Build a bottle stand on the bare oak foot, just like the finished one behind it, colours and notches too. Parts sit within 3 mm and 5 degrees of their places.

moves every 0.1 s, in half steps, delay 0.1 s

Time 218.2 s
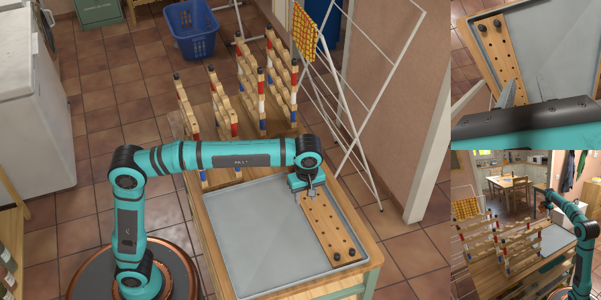C545 R544818493500600501403500474043

R571568413
R571568413
R569572413
R565576418
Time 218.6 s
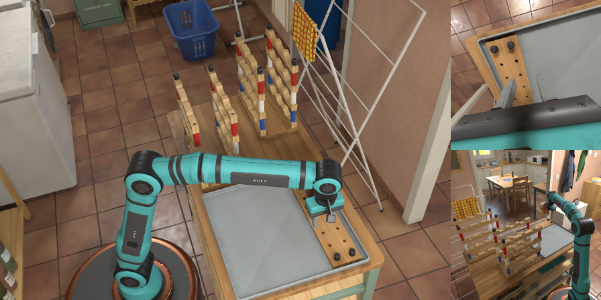C545 R556831478500600501403500474043

R554580432
R541580449
R523572469
R510556486
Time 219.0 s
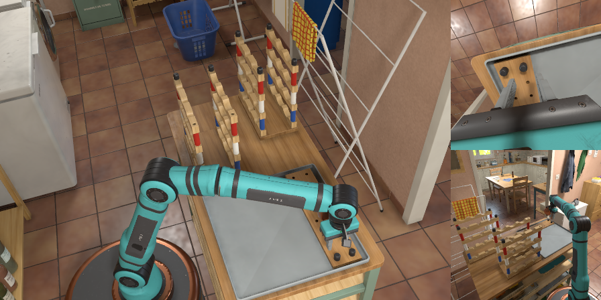C545 R564845468500600501403500474043

R503534497
hold
hold
hold
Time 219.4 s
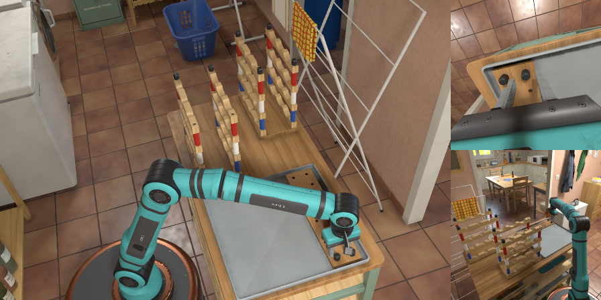C545 R565849467500600500403500474043

hold
hold
hold
R499496504
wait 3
R498516501
R498536501
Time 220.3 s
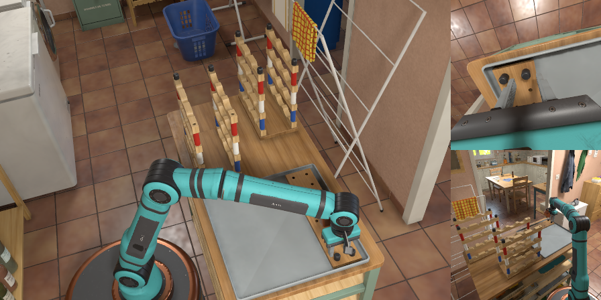C545 R565849468500600500403500474043

R499548502
R499546502
R498530501
hold
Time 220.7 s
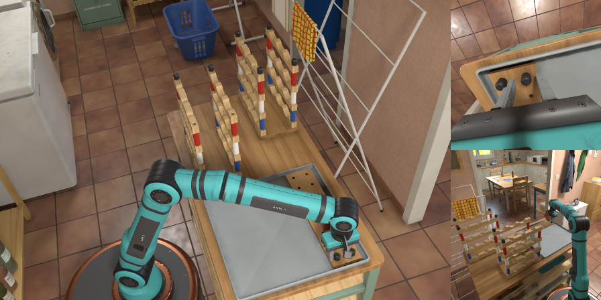C545 R565857468500600500403500474043

hold
R499496502500500500460
R499496502500500500460
R499496502500500500472
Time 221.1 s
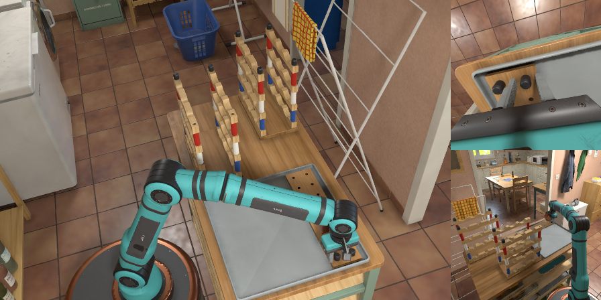C545 R565858468500600500403500474021

R498498499
R498494499
R498480499
R497460503
